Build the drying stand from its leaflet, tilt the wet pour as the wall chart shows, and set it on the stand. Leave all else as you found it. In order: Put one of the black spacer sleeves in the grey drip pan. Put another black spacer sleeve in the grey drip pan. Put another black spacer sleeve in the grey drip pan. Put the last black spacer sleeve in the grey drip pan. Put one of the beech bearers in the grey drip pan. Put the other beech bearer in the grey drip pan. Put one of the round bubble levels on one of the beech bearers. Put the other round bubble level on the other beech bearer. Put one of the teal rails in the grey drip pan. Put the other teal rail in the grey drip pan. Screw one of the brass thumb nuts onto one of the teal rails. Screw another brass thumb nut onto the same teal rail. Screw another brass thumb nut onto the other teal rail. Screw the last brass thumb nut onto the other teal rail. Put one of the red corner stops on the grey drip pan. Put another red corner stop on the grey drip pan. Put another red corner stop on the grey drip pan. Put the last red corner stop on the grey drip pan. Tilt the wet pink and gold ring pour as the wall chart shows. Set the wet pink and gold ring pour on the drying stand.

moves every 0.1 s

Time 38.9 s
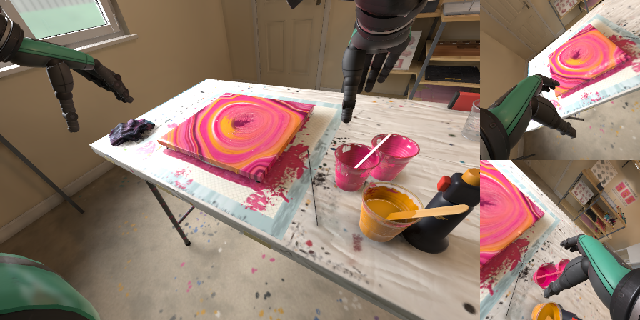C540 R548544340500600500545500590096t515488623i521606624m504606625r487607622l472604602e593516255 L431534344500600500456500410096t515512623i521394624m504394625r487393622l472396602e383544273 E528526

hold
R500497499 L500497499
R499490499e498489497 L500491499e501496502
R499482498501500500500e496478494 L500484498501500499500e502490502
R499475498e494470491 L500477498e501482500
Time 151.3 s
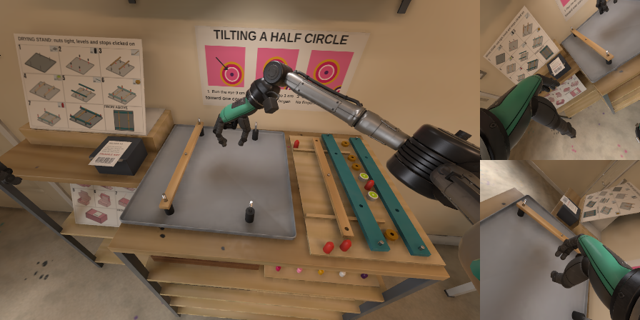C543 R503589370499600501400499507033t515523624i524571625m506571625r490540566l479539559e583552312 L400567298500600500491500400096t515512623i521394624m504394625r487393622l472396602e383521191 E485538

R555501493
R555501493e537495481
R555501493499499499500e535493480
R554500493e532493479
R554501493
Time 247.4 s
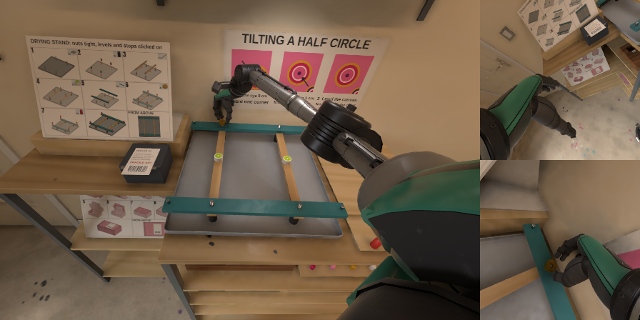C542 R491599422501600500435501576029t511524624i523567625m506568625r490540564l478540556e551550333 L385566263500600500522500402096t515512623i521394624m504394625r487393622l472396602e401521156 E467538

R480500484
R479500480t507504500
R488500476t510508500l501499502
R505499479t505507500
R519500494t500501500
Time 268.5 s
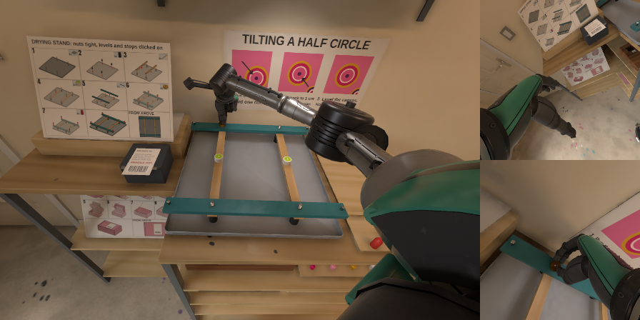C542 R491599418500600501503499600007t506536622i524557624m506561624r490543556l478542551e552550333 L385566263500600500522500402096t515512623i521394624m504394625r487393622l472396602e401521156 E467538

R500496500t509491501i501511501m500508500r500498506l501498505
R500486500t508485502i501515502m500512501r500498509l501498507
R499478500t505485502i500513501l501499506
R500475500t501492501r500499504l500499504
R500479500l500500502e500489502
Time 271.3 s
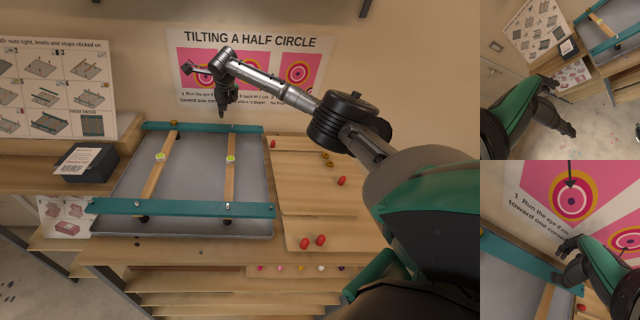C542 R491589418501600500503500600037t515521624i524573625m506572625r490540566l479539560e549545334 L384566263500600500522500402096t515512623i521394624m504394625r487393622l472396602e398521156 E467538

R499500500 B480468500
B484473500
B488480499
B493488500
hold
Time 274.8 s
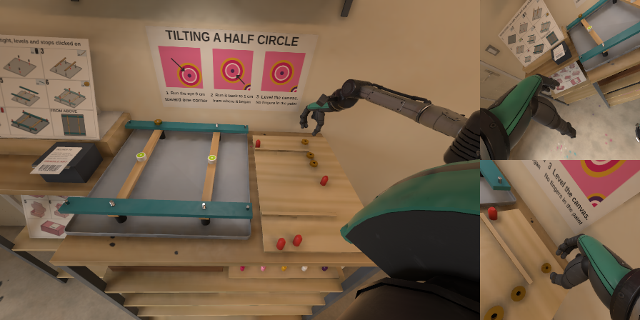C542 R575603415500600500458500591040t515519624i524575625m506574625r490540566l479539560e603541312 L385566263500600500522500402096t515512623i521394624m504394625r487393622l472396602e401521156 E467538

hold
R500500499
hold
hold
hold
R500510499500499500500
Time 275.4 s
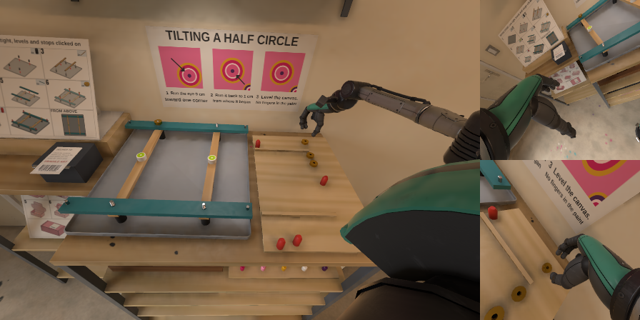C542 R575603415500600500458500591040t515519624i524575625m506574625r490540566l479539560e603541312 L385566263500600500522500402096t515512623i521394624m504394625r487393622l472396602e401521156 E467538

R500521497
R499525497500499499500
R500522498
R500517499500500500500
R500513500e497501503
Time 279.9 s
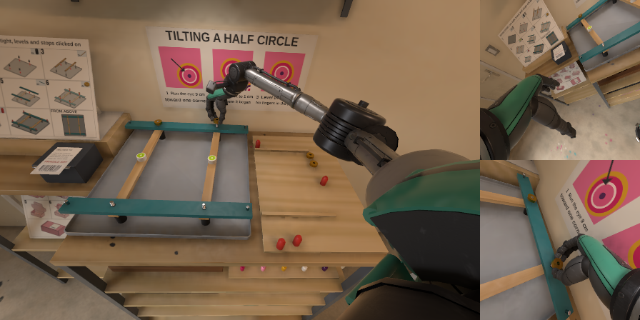C542 R487596415501600500429500571020t515530624i523565625m506565625r490543556l478542551e556549333 L385567263500600500522500402096t515512623i521394624m504394625r487393622l472396602e401521156 E467538

hold
R500499500
hold
Rt500514496
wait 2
R500502500
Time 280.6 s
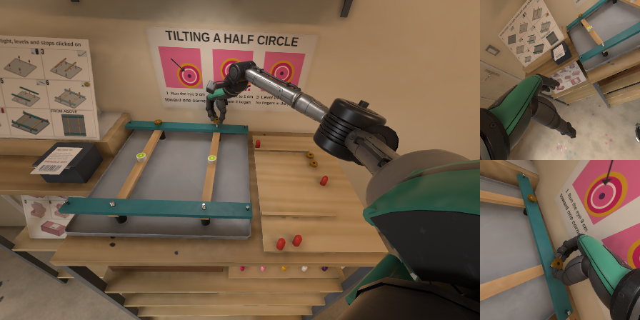C542 R487596415500600500429500571020t515530624i523565625m506565625r490543556l478542551e556549333 L385567263500600500522500402096t515512623i521394624m504394625r487393622l472396602e401521156 E467538

R500504501
R500504501
R499502501
R499501500
R499501500
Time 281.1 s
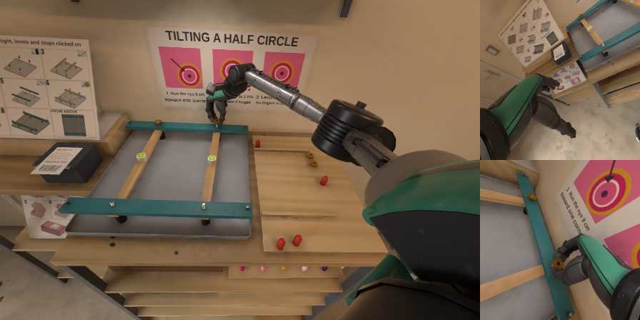C542 R486597416500600500429500571020t514530624i523565625m506565625r490543556l478542551e556549333 L385567263500600500522500402096t515512623i521394624m504394625r487393622l472396602e401521156 E467538

R500501499
hold
R501500499
R501501499
R502501500
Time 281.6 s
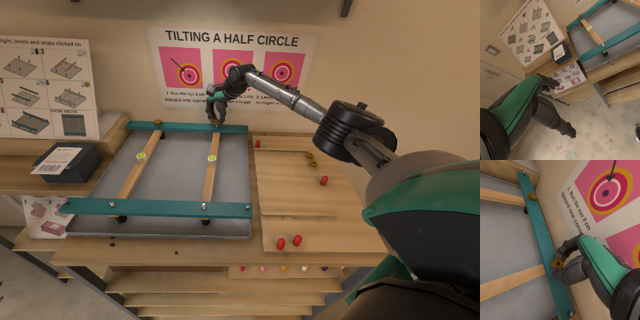C542 R487598415500600500429500571020t514530624i523565625m506565625r490543556l478542551e556550333 L385567263500600500522500402096t515512623i521394624m504394625r487393622l472396602e401521156 E467538

R501501501
R500501501
R499501500
hold
hold
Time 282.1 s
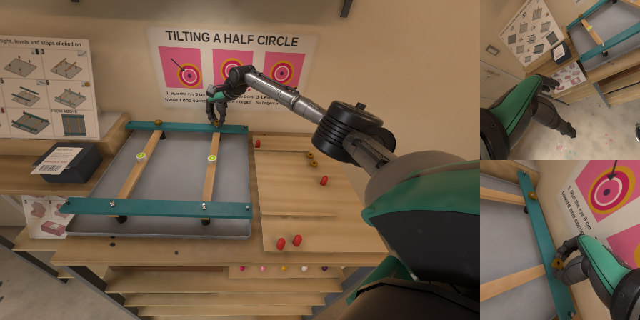C542 R487599416500600500429500571020t514530624i523565625m506565625r490543556l478542551e556550333 L385567263500600500522500402096t515512623i521394624m504394625r487393622l472396602e401521156 E467538

R500500500
hold
Rt501517495i499492498m500491497
R501501500t503526490i499487496m500486494r500500501
R501502500t503528489m500485494
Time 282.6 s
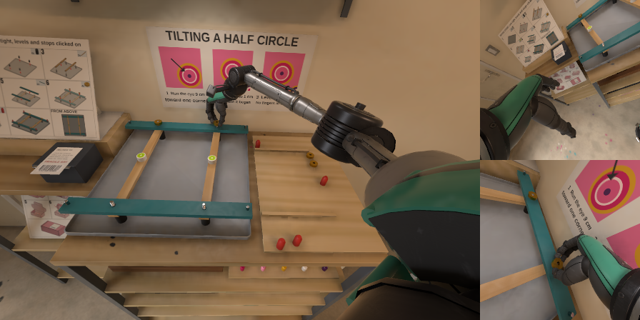C542 R487599416500600500429500571020t515530624i524565625m506565625r490543556l478542551e556550333 L385567263500600500522500402096t515512623i521394624m504394625r487393622l472396602e401521156 E467538

R500502499t503528489i498486496
Rt502521493i498490497m500489496r500500499
Rt500507498i499497499m500496499
R500501499t500499500i500501500m500501500r500500499
Ri500502500m500501500r500500501
Rt500499500i500502500m500502500
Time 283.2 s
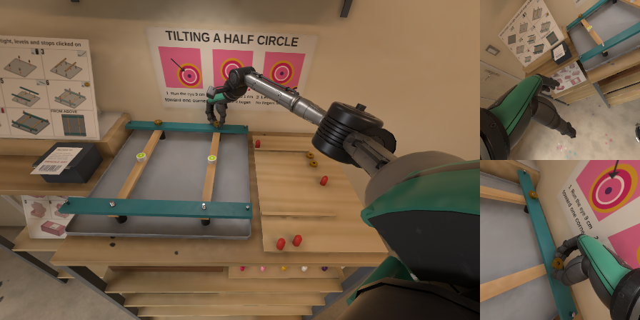C542 R487599415500600501429500571023t515528624i524567625m507566626r490543556l478542551e556550332 L385567263500600500522500402096t515512623i521394624m504394625r487393622l472396602e401521156 E467538

Rt500499500
R500500502
R500499512r500500499
R500499519
R495499509i500499500
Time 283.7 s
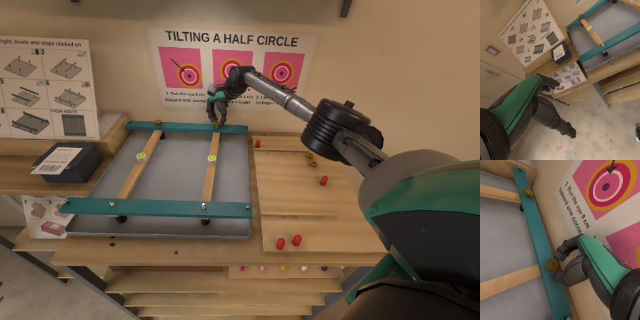C542 R487600420501600500429500571029t514523625i524567625m507568626r490543556l478542551e550549333 L384567263500600500522500402096t515512623i521394624m504394625r487393622l472396602e401521156 E467538

R487499494t500504499
R482499484t502507499
R480499479t506508499
R490499476t509512499
R505499479t506512498
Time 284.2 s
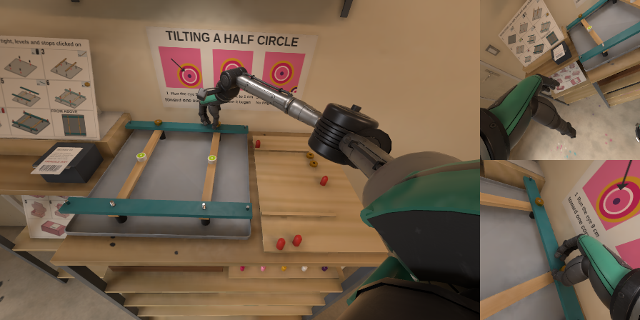C542 R482600411501600501429500571023t515529624i524567625m507567626r490543556l478542551e554551333 L385567263500600500522500402096t515512623i521394624m504394625r487393622l472396602e401521156 E467538

R519501495t501500500i500501500m500501500r500498503l501498502
R524500513t499496501r500498507l500498505
R527500523t499495501l500498505
R526500526m499495498
R507501521m499494498r500500502l501500502
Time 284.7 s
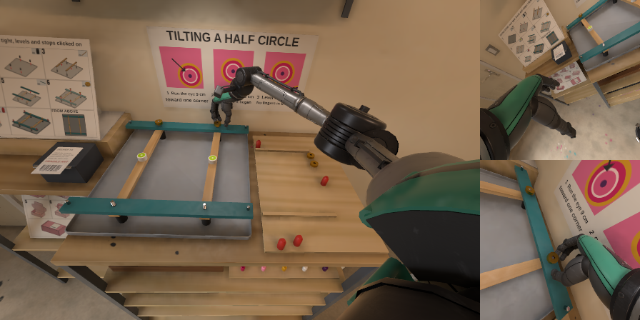C542 R492600419500600500429500571028t515526624i525571626m507569625r490541563l478539556e558551332 L385567263500600500522500402096t515512623i521394624m504394625r487393622l472396602e401521156 E467538

R486500513500500500500i498493499m499498499
R477499500i499499500m500500501r500499502l500500502
R480499490l500500502
R481500483t502501500m500501500e508501500
R480499478t506503500
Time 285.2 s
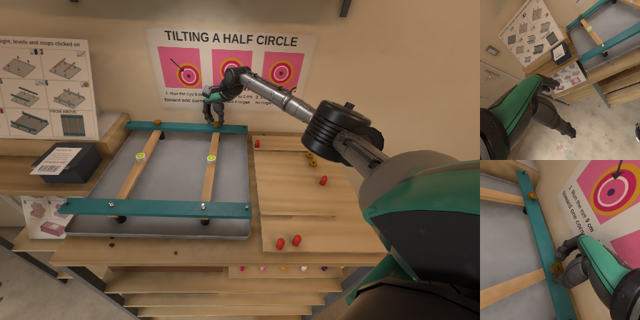C542 R482600416501600500429500570035t510518625i524568625m506568625r490540565l479539559e550550333 L384566263500600500522500402096t515512623i521394624m504394625r487393622l472396602e401521156 E467538

R491499476t509508500
R506500480
R519500496t500501500r500500501
R524499513
R526500523m500499500
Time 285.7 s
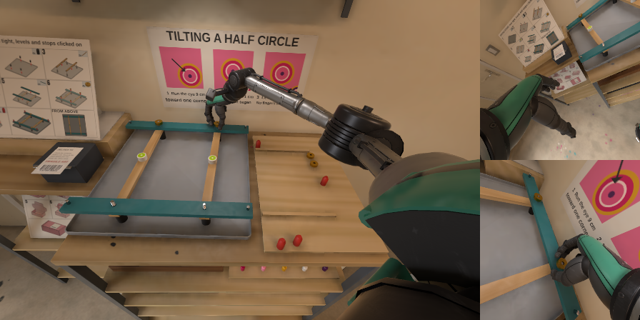C542 R488599414500600501429499570031t516526624i524569625m507574626r490540566l479539559e559551332 L385567263500600500522500402096t515512623i521394624m504394625r487393622l472396602e401521156 E467538

R525501525
R507501520m500494499
R486500513i499494499m500499500
R476500500
R479499490i501500500
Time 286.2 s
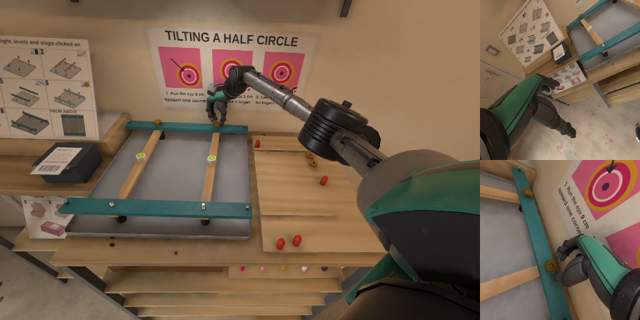C542 R486600420500600500429500571029t511523624i524568625m506568625r490540566l479539559e549549333 L385567263500600500522500402096t515512623i521394624m504394625r487393622l472396602e401521156 E467538

R481500483i500501500
R481500478t507504500
R491499477t509509499e522502499
R507500480
R519501495t500501500
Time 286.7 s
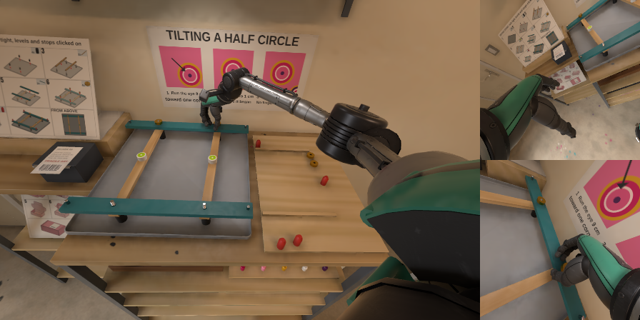C542 R484600410501600501429500570027t517527624i524569625m506568625r490540566l479539559e558551332 L385567263500600500522500402096t515512623i521394624m504394625r487393622l472396602e402521156 E467538

R524500512l500500501
R526499523
R526500526t499499500
R507501521m499494498
R486500513i499493499m500499499
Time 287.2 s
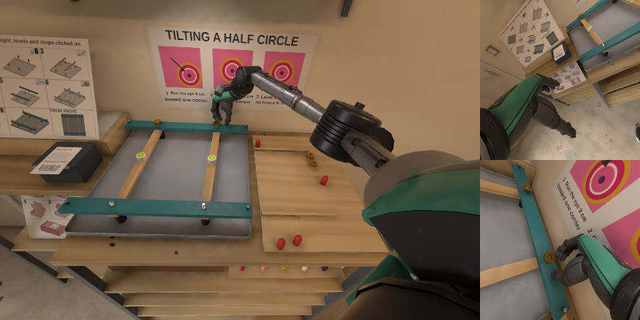C542 R490600420500600500429500570028t515525624i524569625m506568625r490540566l479539560e555550333 L385566263500600500522500402096t515512623i521394624m504394625r487393622l472396602e401521156 E467538

R476499500i500498500
R479499490
R481500483i500501500
R481500479t507504500m500500501
R492500477t509509500
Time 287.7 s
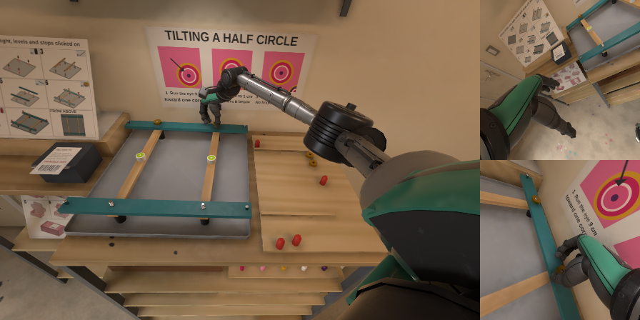C542 R480599414500600501429500570031t515523625i524568625m506568625r490540566l479539560e551550333 L384566263500600500522500402096t515512623i521394624m504394625r487393622l472396602e401521156 E467538

R507500479t504507499e531500498
R519501495t500502500
R524499512t498499500
R526500523
R526501526t499499500m499494498
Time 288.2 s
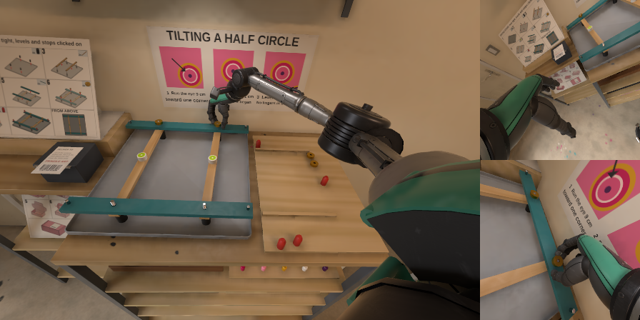C542 R490599416500600501429499570032t515525624i525574626m507570626r490540566l479539560e559550332 L385567263500600500522500402096t515512623i521394624m504394625r487393622l472396602e401521156 E467538

R507501521m499494498
R486500513i499494499m500499499
R476499500i500498500
R480500490m500501500
R481500483
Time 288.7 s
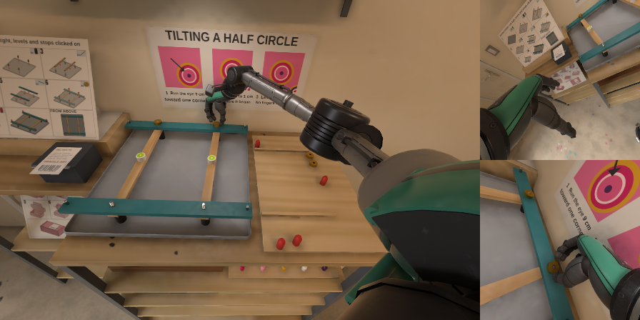C542 R485600418501600500429500571033t508520624i524568625m506568625r490540566l479539560e550549333 L385566263500600500522500402096t515512623i521394624m504394625r487393622l472396602e401521156 E467538

R480500480t507504500i500501500
R484500485t509509500
Rt505508499
Rt500502500
Rt499499500
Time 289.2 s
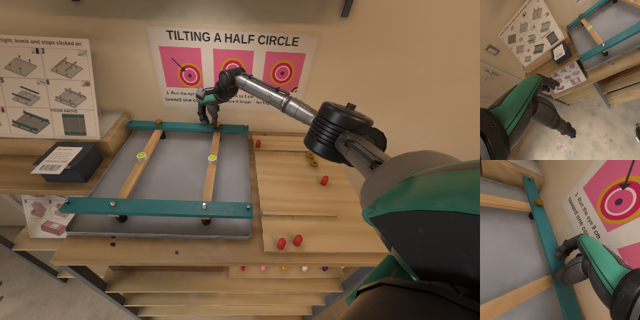C542 R480600413500600501429500570027t516527624i524569625m506568625r490540566l479539560e552550333 L385567263500600500522500402096t515512623i521394624m504394625r487393622l472396602e401521156 E467538

hold
Rt499499500
R501499500
hold
hold
hold
